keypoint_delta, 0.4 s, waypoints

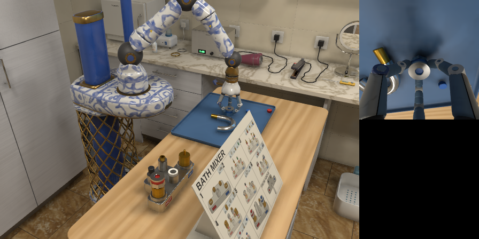R 227 776 1380, 0 100 1, 94 0 33, 40, tips 0 -28 146, 25 14 146, -24 13 146. Base. Camera 810, -1 52 86, 100 2 0

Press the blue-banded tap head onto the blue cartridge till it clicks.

R498482496515499505485499494t500522490i473484485m527485485 B500500500
